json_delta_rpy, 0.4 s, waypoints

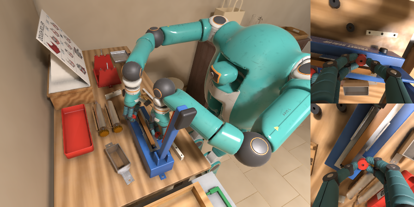R 541 -67 97, 0 0 -100, 77 64 0, 16, tips 0 -17 145, 12 16 147, -12 15 146. L 477 67 97, 0 0 -100, -14 99 0, 16, tips 0 16 145, 12 -18 147, -12 -15 146. Base. Camera 695 435 654, -34 -66 -67, -91 40 7

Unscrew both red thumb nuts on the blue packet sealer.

{"right": {"position": {"x": -1.5, "y": 0.3, "z": 9.1}, "rotation": {"roll": 0.0, "pitch": 0.1, "yaw": -11.4}, "grip": 0.19, "thumb": {"thumb_x": 0.0, "thumb_y": -4.4, "thumb_z": -0.4}, "index": {"index_x": 0.0, "index_y": 5.1, "index_z": -0.2}, "middle": {"middle_x": 0.0, "middle_y": 4.8, "middle_z": -0.2}}, "left": {"position": {"x": -0.5, "y": -1.4, "z": 9.9}, "rotation": {"roll": 0.2, "pitch": -0.5, "yaw": -11.5}, "grip": 0.19, "thumb": {"thumb_x": 0.0, "thumb_y": 4.9, "thumb_z": -0.2}, "index": {"index_x": 0.0, "index_y": -4.9, "index_z": -0.6}, "middle": {"middle_x": 0.0, "middle_y": -4.7, "middle_z": -0.6}}}
